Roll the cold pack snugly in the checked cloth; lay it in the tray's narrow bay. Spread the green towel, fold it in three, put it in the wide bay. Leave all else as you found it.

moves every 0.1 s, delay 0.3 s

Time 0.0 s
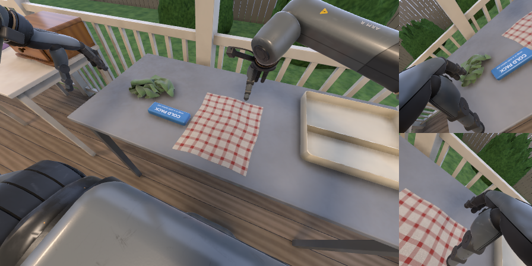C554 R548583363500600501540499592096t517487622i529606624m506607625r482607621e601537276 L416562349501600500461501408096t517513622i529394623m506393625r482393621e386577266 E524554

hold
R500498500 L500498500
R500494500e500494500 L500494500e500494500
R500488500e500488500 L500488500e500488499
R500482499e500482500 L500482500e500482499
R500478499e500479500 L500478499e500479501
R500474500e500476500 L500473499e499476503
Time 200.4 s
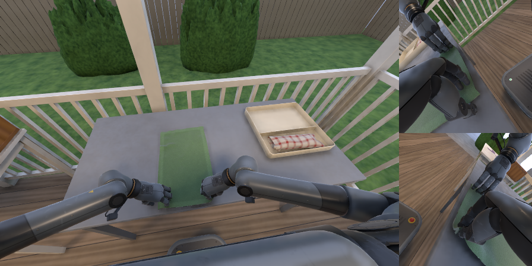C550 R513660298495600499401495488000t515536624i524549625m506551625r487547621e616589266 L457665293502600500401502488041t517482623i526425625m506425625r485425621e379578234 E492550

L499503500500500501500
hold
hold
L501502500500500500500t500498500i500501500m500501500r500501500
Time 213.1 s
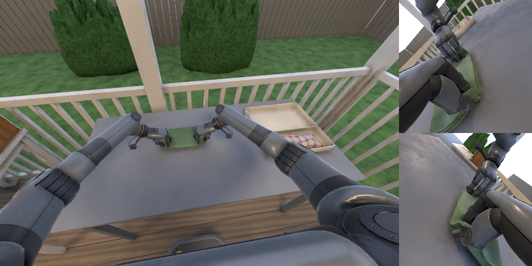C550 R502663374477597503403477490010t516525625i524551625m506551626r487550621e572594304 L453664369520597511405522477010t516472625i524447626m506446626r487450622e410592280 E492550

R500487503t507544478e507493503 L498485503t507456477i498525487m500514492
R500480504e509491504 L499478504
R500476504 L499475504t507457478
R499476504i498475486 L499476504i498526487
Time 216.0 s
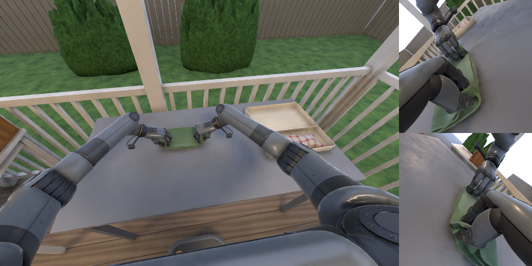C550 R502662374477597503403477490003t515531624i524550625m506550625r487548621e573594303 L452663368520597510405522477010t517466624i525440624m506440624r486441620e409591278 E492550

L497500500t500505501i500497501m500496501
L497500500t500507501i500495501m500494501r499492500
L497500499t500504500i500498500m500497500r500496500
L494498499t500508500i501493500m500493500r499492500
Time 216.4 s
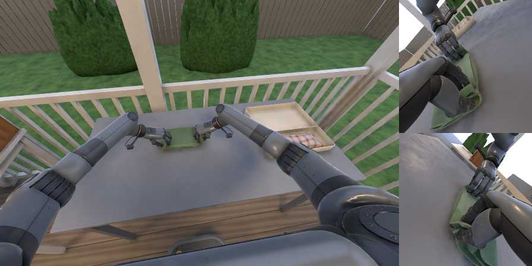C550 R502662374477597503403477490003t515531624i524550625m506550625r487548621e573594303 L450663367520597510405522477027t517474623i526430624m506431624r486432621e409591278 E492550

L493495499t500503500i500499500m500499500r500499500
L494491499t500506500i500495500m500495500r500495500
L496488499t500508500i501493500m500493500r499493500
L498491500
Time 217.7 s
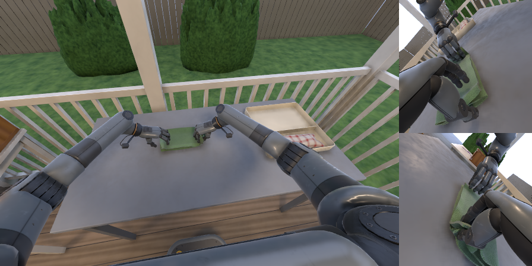C550 R502662374477597503403477490003t515531624i524550625m506550625r487548621e573594303 L448661365518598509404520478054t517489624i527418624m506418624r484418621e405590276 E492550

hold
L500508500
hold
Lt500503500i500497500m500497500r500497500
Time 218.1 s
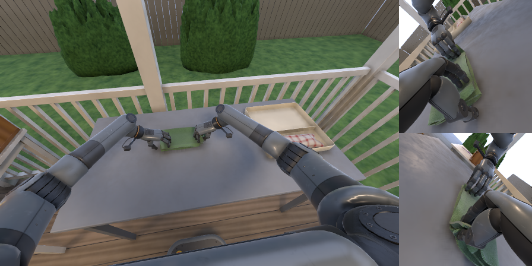C550 R502662374477597503403477490003t515531624i524550625m506550625r487548621e573594304 L448663365517598510404519479054t517488623i527418624m506418624r484418621e406591277 E492550

L501505500500500500500t500505500i500496500m500496500r500496500
L502502500t500506500e498497501
L502502500499500502500t500506500e498496502
L502504500499500504500t500498500i500504500m500503500r500503500
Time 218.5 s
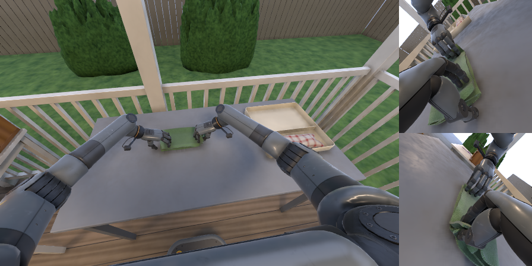C550 R502662374477597503403477490003t515531624i524550625m506550625r487548621e573594304 L448663365516598509404517478057t517489623i527416624m506416624r484415621e406591277 E492550

L503504501t500495500i499505500m500505500r500505500
L504503501i499505500m500505500r500505500
L505503501t500494500i500505500m500505500r500505500
L504503501500500499500i500505500m500505500r500505500
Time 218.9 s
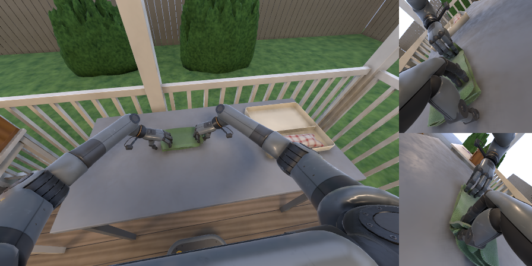C550 R502662374477597503403477490003t515531624i524550625m506550625r487548621e573594303 L449664365511599508403513478059t517491623i527417624m506416624r484416621e406590277 E492550

L503503500t500495500i500505500m500505500r500505500
L503503500500500498500t501495500i500504500m500505500r500505500
L503503501i500505500m500505500r500505500
L503503501500500498500t501495500i500504500m500505500r500505500
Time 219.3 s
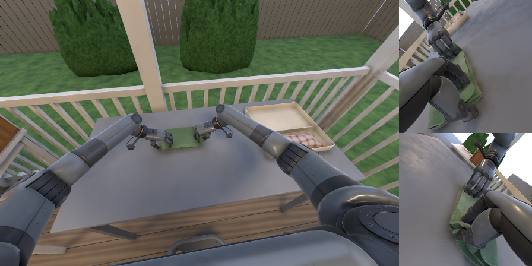C550 R502662374477597503403477490003t515531624i524550625m506550625r487548621e573594303 L450664365512599508403513478048t516487623i526423624m506423624r485422621e407590278 E492550

L503503501500500498500i500504500m500505500r500505500
L503503500500500498500t500495500i500504500m500505500r500505500
L503503500500500498500t500495500i500504500m500505500r500505500
L503503501500500497500t500495500i500504500m500505500r500505500
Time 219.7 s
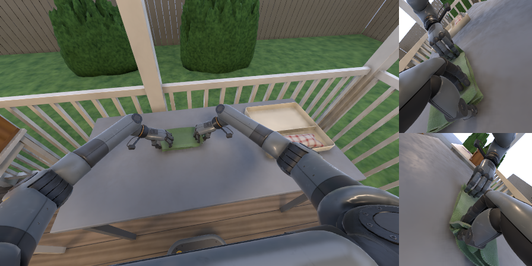C550 R502662374477597503403477490003t515531624i524550625m506550625r487548621e573594303 L452664366514599509404516478039t517483623i526428624m506428624r485429621e407590278 E492550

L503504501500500497500t500495500i500504500m500505500r500505500
L503504500501500497500t500495500i500504500m500505500r500505500
L503504500501500497500t500495500i500504500m500505500r500505500
L503504501500500497500t501495500i500504500m500505500r500505500
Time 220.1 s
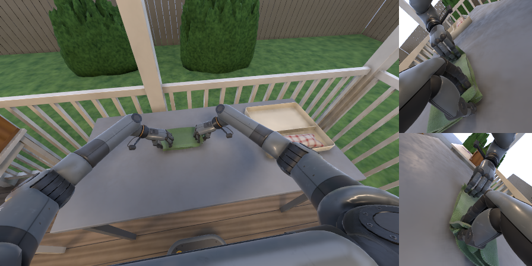C550 R502662374477597503403477490003t515531624i524550625m506550625r487548621e573594303 L453664366517598509404519479029t517479623i525433624m506434625r486435621e408591278 E492550

L503504501t501494500i500504500m500505500r500505500
L503504501t501494500i500504500m500505500r500505500
L503504500t501494500i500504500m500506500r500505500
Lt500494500i500504501m500506500r501506500
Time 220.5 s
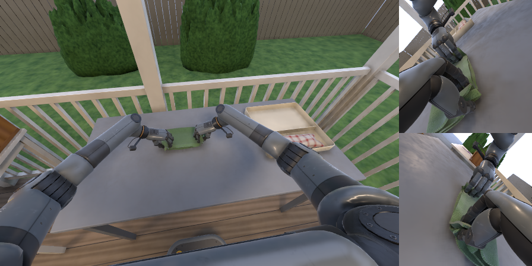C550 R502662374477597503403477490003t515531624i524550625m506550625r487548621e573594303 L454664366521597510405522479020t516475624i525438624m506439625r486441621e409592278 E492550

Lt500493499i500504500m500506499r501506500
R499501501 L500503500t500497499i499506500m500502499r501506499
R499497502 L499499501i499507499
R499492503 L499493502i499507499
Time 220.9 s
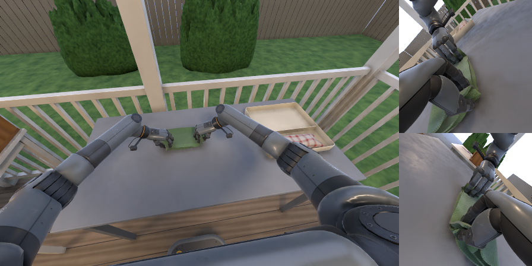C550 R502662374477597503403477490003t515531624i524550625m506550625r487548621e573594303 L455664366521597510405523479014t516473624i524442625m506443626r487447622e409592278 E492550

R499485504 L499485503i499508498
R499480504 L499478504t502480495i499510496m500506497
R500478504 L499475504t504465488i499517492m500510495
R500479504e506490505 L499476504t506455479i498523487m500513493
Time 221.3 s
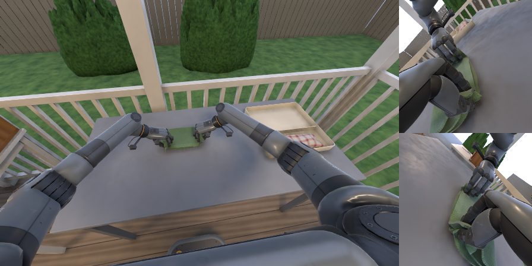C550 R502660374477597503403477490003t515531624i524550625m506550625r487548621e574593303 L455661366521597510405523479013t516474624i524447625m506443625r487451621e409592277 E492550

R500483503 L499480503
R500487503 L499485503t506458479i498525487m500514493
R500494501 L500492501t506458479
Li498526487
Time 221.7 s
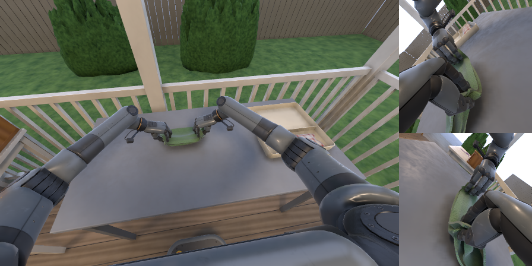C550 R501651376477597503403477491003t515531624i524550625m506550625r487548621e576590305 L455651368521597510405523479007t516470624i524448625m506445624r487451621e406589278 E492550

Lt506457479m500515494
Li498526487
Li498527487m500515493
Lt506456478
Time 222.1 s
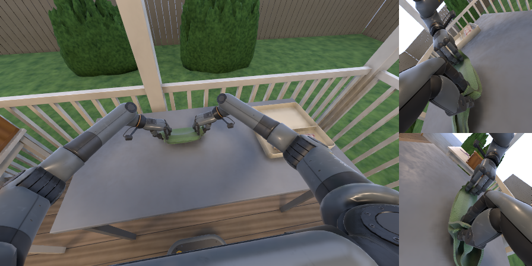C550 R501649377477597503403477490003t515531624i524550625m506550625r487548621e577589305 L455648369521597510405523479007t516470624i524448625m506445625r487451621e405587278 E492550

L500500500t506455478i498527486m500515493
Lt506454477m500516492
R500498499 L500498500500500501500
R501492498501500499500 L501492498501500502500e493494498
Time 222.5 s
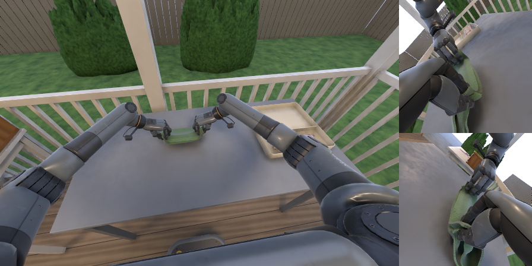C550 R501649377477597503403477490003t515531624i524550625m506550625r487548621e577589305 L455649369522597510405523479006t516471624i524450625m506447625r487451621e405587278 E492550

R502482496502501499500 L502483496501499502500m500515492e488491495
R505468492503502497500 L504469492502498503500e481487492
R507457489503503496500 L506457489503498505500e477482490
R507451488504503496500 L507451488503498506500e479479491
R506452488504503496500 L507453489503498505500e483479493
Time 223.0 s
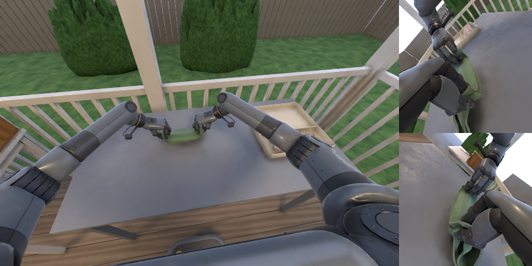C551 R502645376478597504403478491003t515531624i524550625m506550625r487548621e580588304 L455645368519597511405521478006t516471624i524450625m506447625r487451621e402585277 E492550

R505463491503503497500 L505464492502498504500
R504477495502502498500 L502478495501499503500t507453477
R502489499 L500490498
hold
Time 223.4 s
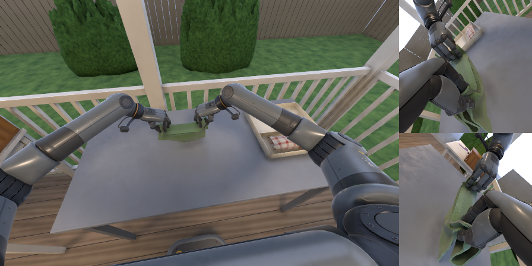C550 R504626371484598511401484494003t515531624i524550625m506550625r487548621e592581303 L458626364512598516404515476006t516471624i524450625m506447625r487451621e393577273 E492550

hold
R501501500
hold
hold
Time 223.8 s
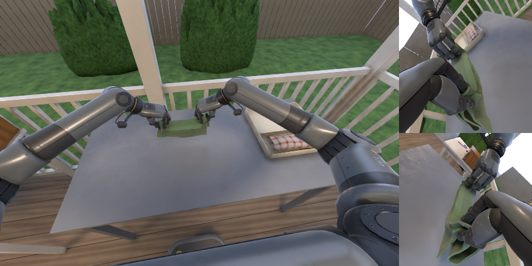C550 R505619370485598513401486496003t515531624i524550625m506550625r487548621e595578302 L459620363509598517404513475006t516471624i524450625m506447625r487451621e391574272 E492550

hold
hold
B500500497
B500500490
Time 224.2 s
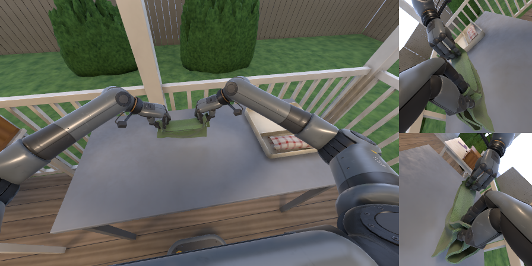C550 R505619370485598513401486496003t515531624i524550625m506550625r487548621e595579302 L458620363509598517404513475006t516471624i524450625m506447625r487451621e391574272 E492550

B500500480
L501500501 B500500469
R503501500 L502500501 B500500461
B500500454
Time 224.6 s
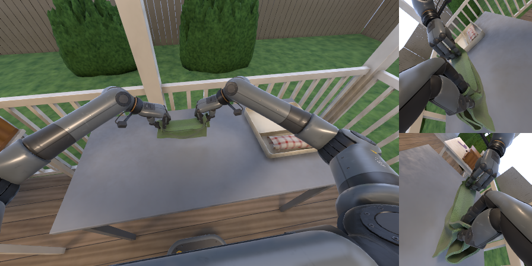C550 R505619370485598513401486496003t515531624i524550625m506550625r487548621e595578302 L459620363509598517404513475006t516471624i524450625m506447625r487451621e392574272 E492550

R503501500 B500500448
L500500500 B500500442
B500500435
B500500429
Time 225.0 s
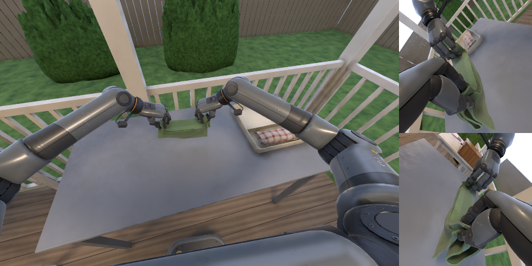C550 R506619370486598513401486496002t515531624i524549625m506550625r487548621e595578301 L459620363509598517404513475006t517471625i524450625m506447625r487451621e392574272 E492550

R502500501i498475487 B501500424
B501500421
L501500500 B500500419
R501501500t508544478 B500500416
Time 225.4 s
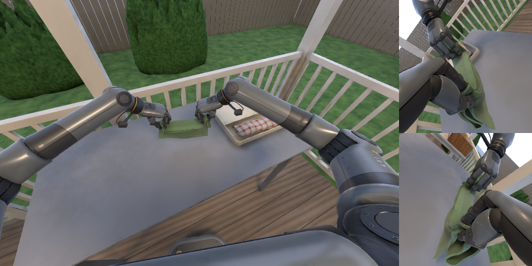C550 R506619370486598513401486496002t514531624i524549624m506550625r487548622e598578299 L459620363509598517404513475006t518470625i524449625m506447625r487451621e394574276 E492550

Lm500515492 B500500415
B500500416
B500500417
B500500419
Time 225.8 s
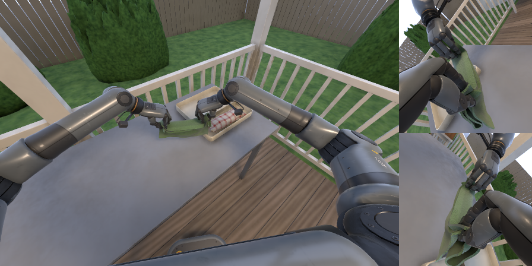C551 R506619370486598513401486496002t513530624i524548624m506550625r487548622e595578301 L459620363509598516404513475006t519470625i524449625m506447625r487452621e392574272 E492550

L499499499 B500500421
B500500425
B501500430
B501500437
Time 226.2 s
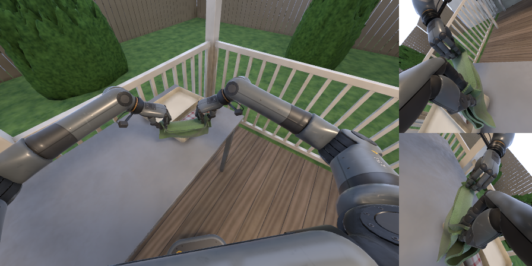C551 R506620370485598513401486496002t513530624i524548624m506550625r487548622e595578301 L459620363509598516404513475005t521470625i524448625m506448625r487452621e392574272 E492550

L498500500 B500500443
R499500500 B500500450
R499499499 B500500457
B500500465
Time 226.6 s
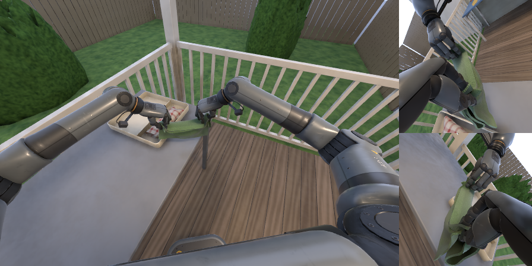C550 R506620370485598513401486496002t512530624i524548624m506551625r487549622e595579301 L459620363509598517404513475005t522469625i524448625m506448625r487452621e392574273 E492550

L498500499 B500500474
R499500500 B500500482
R498500500 L497500499 B500500491
B503500498
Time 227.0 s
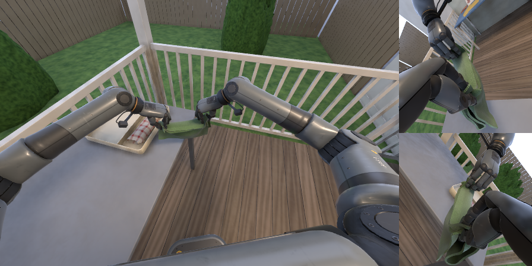C550 R506620370485598513401486496002t512531623i524548624m506551625r487549622e595579301 L459620363509598517404513475005t522469625i524447626m506448625r487452621e392574273 E492550

B510500501
B520500501
B530500501
B540500501
